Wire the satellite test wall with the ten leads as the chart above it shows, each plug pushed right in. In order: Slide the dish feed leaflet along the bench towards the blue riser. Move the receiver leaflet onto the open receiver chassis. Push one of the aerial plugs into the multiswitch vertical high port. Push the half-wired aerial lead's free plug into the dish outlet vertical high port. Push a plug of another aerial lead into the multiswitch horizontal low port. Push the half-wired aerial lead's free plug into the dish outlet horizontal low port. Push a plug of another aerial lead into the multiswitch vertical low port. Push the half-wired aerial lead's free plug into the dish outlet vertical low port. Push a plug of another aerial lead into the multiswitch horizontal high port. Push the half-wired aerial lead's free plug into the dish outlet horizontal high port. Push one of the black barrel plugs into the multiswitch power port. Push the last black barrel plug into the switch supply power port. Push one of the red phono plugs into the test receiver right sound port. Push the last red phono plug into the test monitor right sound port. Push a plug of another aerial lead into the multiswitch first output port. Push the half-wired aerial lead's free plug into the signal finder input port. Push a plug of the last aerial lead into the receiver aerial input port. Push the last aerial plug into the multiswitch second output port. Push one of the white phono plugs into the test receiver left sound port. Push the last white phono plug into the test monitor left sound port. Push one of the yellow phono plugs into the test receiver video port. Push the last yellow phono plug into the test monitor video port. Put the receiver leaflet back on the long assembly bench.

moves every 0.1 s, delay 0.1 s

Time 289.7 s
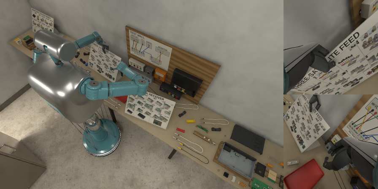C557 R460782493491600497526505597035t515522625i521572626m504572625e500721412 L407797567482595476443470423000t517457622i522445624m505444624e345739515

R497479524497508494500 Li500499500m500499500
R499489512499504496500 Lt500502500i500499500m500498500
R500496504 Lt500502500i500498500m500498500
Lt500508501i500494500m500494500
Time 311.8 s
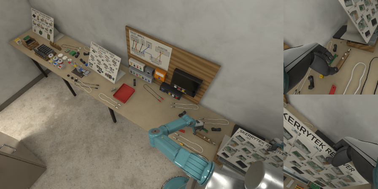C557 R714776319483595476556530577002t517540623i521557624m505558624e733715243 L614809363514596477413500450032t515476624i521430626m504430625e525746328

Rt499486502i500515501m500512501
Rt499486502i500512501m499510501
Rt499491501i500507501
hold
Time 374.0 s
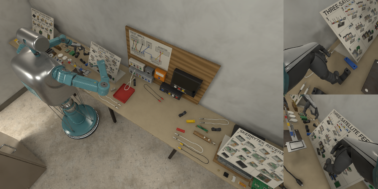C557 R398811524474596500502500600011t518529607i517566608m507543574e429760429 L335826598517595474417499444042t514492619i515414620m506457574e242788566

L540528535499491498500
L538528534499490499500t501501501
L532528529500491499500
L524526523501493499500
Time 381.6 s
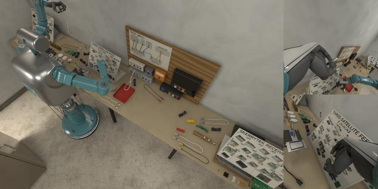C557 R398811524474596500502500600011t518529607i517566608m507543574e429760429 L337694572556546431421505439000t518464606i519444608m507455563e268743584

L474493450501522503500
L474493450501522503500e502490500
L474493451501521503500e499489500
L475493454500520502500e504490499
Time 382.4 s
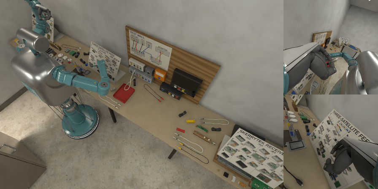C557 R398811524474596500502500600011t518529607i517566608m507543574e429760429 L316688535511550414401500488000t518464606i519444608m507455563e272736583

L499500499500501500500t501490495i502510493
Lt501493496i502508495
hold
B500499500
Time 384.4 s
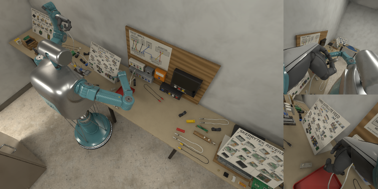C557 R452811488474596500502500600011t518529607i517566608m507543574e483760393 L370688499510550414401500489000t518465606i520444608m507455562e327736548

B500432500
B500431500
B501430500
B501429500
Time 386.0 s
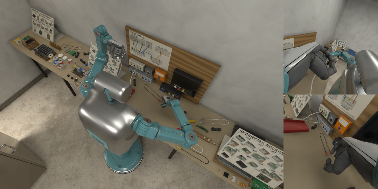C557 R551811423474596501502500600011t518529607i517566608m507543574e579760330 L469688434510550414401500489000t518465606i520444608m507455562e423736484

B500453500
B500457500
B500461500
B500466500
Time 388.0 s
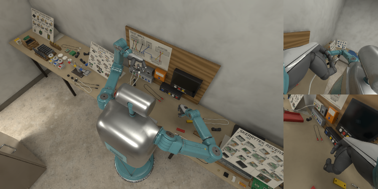C557 R581811403474596501502500600011t518529607i517566608m507543574e612760308 L500702414510549414401500489000t519465606i520444608m507455563e453749463

L501558499501500501500t502490495i501510493e485554491
L500558502502499501500t501488494i501512492e484551487
L499556508503498502500t501486493i501513491e480545485
L495553517505497505500t502484491i501515489
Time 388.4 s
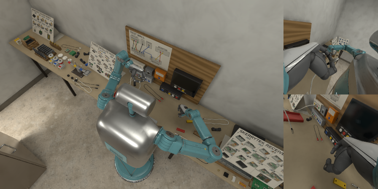C557 R581811403474596501502500600011t518529607i517566608m507543574e612760308 L500727415511551415401499487000t519465606i520444607m507455563e445772457

L492551524507495507500t502483490i502516488e459520490
L489547531510493509500t503482489i503517488e449506494
L486544536512491512500e447493496
L484539540513487515500e450484497
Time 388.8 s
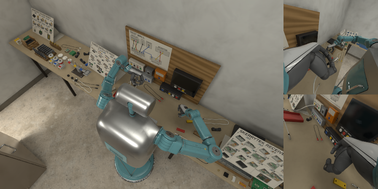C557 R581811403474596501502500600011t518529607i517566608m507543574e612760308 L496746426511561422403490478000t519464606i519444607m507455563e431777454

L482535543513485517500e454477498
L481533544513485519500e462474498
L481532545512484520500e469473498
L481532544510483519500e477480497
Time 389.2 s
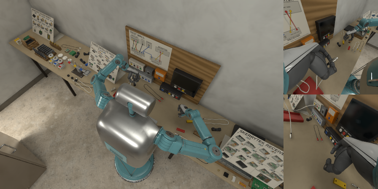C557 R581811403474596501502500600011t518529607i517566608m507543574e612760308 L488762445508577437415472455000t519464606i519444607m507455563e412769453

L481531542508482516500
L482529537507477509500
L483526531507472502500e467498480
L484523526507469497500e463496475
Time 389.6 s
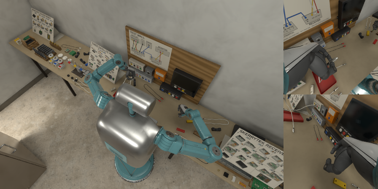C557 R581811403474596500502500600011t518529607i517566608m507543574e612760308 L480776463511585448440464429000t519464606i519444607m507455563e402763450

L486522523508468494500e462490472
L487522522510468494500e466489473
L487522521511467494500e477499476
L486523522511466495500e490514481
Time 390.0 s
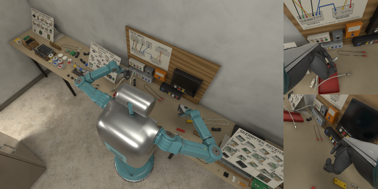C557 R581811403474596501502500600011t518529607i517566608m507543574e612760308 L475786474538588471478478405000t519464606i519444607m507455563e387759439

L485523524512465497500e498524486
L485524524513465499500e507529492
L486525524513465500500
L487525524511465501500
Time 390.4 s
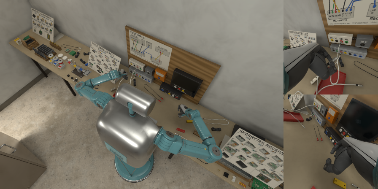C557 R581811403474596501502500600011t518529607i517566608m507543574e612760308 L468796485546588509527495404000t520464606i519445607m507455563e385768432

L488527524509467502500
L492534523501473500500t501483490
L496543522491482496500
L499552523481492491500e517516500
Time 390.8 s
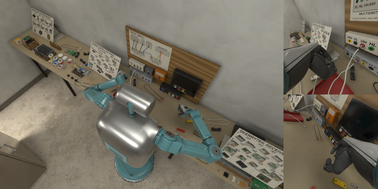C557 R581811403474596500502500600011t518529607i517566608m507543574e612760308 L463812498538587531567498425000t519464606i519445607m507455563e398786432

L501559523474499486500e513509502
L505556524474500484500
L510549525479497486500
L516538527487492490500
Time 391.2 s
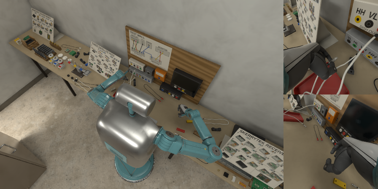C557 R581811403474596501502500600011t518529607i517566608m507543574e612760308 L465833506553585504565463433000t519464606i519445607m507455563e403789433

L520528528494487495500
L519518524498486499500
L515510517500489500500
L509505510501494500500
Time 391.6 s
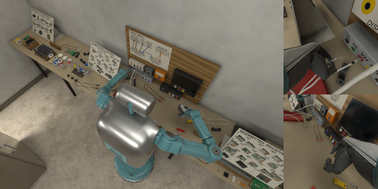C557 R581811403474596500502500600011t518529607i517566608m507543574e612760308 L472844517558581507573453450000t519464606i519445607m507455563e422793440

Lt500485492i503516489
Lt500489495i503512492m500500499
Lt499493497i502509494
hold
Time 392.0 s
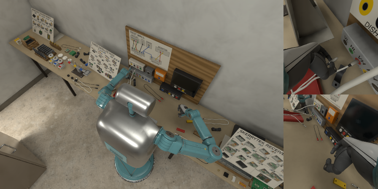C557 R581811403474596501502500600011t518529607i517566608m507543574e612760308 L473845519558581509574453451000t519464606i519445607m507455562e424793440

hold
hold
hold
hold
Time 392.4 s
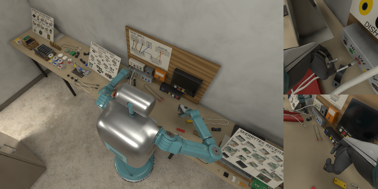C557 R581811403474596501502500600011t518529607i517566608m507543574e612760308 L473845518558581509574453451000t518465606i521445608m507455562e424793440

hold
L503501506499499500500
L506502512
L509502516499498501500
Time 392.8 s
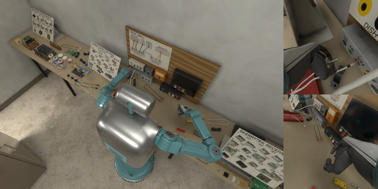C557 R581811403474596501502500600011t518529607i517566608m507543574e612760308 L474845520558581509574453452000t518465606i521445608m507455562e425793441

L510502517499498501500
L509501516499498501500t502491496m500500501
L507502513499498501500t502489494i500511492
L504501508t502492496i500508494
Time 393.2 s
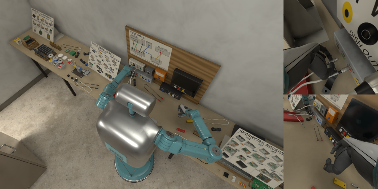C557 R581811403474596500502500600011t518529607i517566608m507543574e612760308 L478846528556582509576453456000t518465606i521445608m507455562e436788447

Lt501492496
hold
hold
L501500500
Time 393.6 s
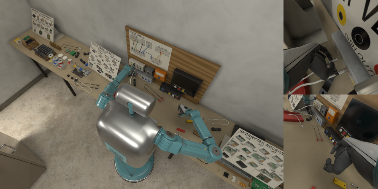C557 R581811403474596501502500600011t518529607i517566608m507543574e612760308 L478846528556582509576453456000t518465606i521444607m507455563e437788447

L502500501
L503500503
L503500504
L503500504
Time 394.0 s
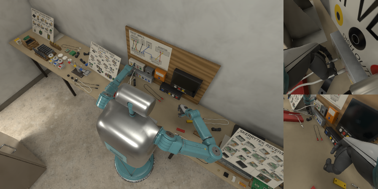C557 R581811403474596501502500600011t518529607i517566608m507543574e612760308 L479846529556582509576453456000t518465606i521444607m507455563e438787448

L503499504
L503496504500501500500t502491496i500509494
L503493504501502500500
L503493503501502500500t502489495i500511493
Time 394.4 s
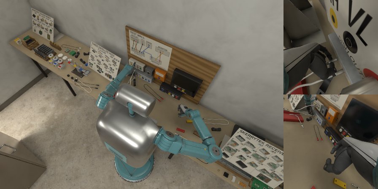C557 R581811403474596500502500600011t518529607i517566608m507543574e612760308 L480845530556583508576453456000t518465606i521444607m507455563e441786449

Lt503487493i501513491
Lt503486492i501515490
Lt504484491i503516489
Lt504482490i504517488
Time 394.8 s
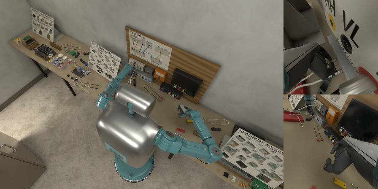C557 R581811403474596501502500600011t518529607i517566608m507543574e612760308 L480844531556583508576453454000t518464606i519444607m507455563e440786449

hold
L502499503501501499500
L502500504501502499500
L502499505501503499500
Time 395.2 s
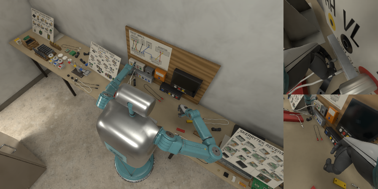C557 R581811402474596501502500600011t518529607i517566608m507543574e612760308 L480844531556582508575453453000t518464606i519444608m507455563e440786449

L503498506
L504498506
L506497507
L506496507
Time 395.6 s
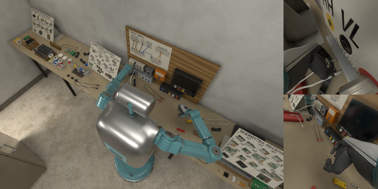C557 R581811402474596501502500600011t518529607i517566608m507543574e612760308 L480845531556582507574453452000t517464606i519444608m507455563e441785450

L506496507
L506495507
hold
hold
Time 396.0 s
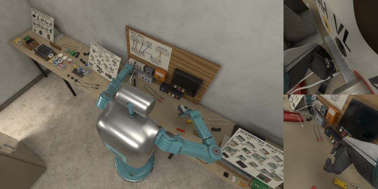C557 R581811403474596501502500600011t518529607i517566608m507543574e612760308 L481844532556582507574453452000t517464606i519444608m507455563e443784450

L504497504
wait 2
L503497503
L502498502t504487493i503514491
L501498501t501495498i501505497
L499498500t500501500i500499500
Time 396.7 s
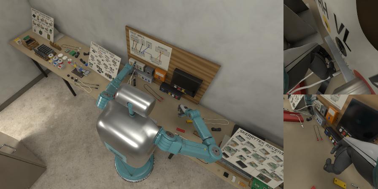C557 R581811403474596501502500600011t518529607i517566608m507543574e612760308 L481844532557582507574453452000t517464606i519444608m507455563e442784450

L499499499i500499500
L499500499t500502501i500498500
L497498498t500503501i500498499
L494495497t500506500i499493499m500501502
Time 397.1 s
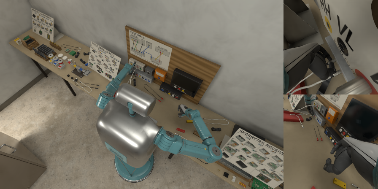C557 R581811403474596501502500600011t518529607i517566608m507543574e612760308 L481844532557582507574453451002t517465606i518442608m507455563e441785450

L489490493500501500500t500506501m500501505
L484486487500503500500t500503499m500502507
L478482478500505500500m500501507e457508488
L475479469500508500500t501500499m500500506e449505484
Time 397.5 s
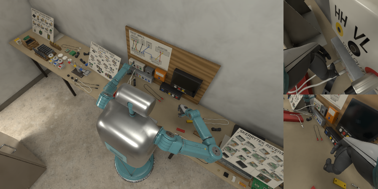C557 R581811403474596501502500600011t518529607i517566608m507543574e612760308 L476840529557582507573453450011t517471607i518435607m507456567e433787447

L474476462500512500500
L477474458500516501500m500500503
L486473455501522504500
L497472455503528507500
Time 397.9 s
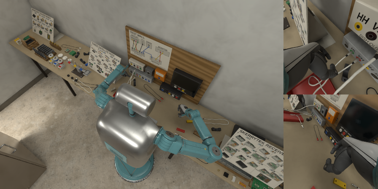C557 R581811403474596501502500600011t518529607i517566608m507543574e612760308 L466830513556583498564455438011t518471606i517435607m507457573e411788440

L507474456505533509500
L513479459506536510500
L518488463508537509500
L522496467509537508500
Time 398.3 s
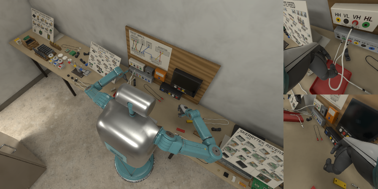C557 R581811403474596501502500600011t518529607i517566608m507543574e612760308 L467819494540590483535468412011t518471606i517435607m507457574e398782436

L526506472510536506500
L528514478511535504500
L532524482512535503500
L534531486512534502500
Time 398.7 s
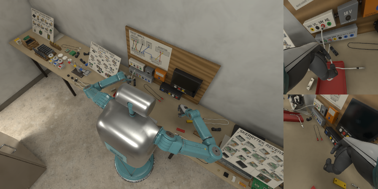C557 R581811403474596500502500600011t518529607i517566608m507543574e612760308 L477822481520596481486484402011t518471606i517435607m507457574e397781436

L532537491510530500500
L526539495508523499500
L516531498506514499500
L508520499503507499500
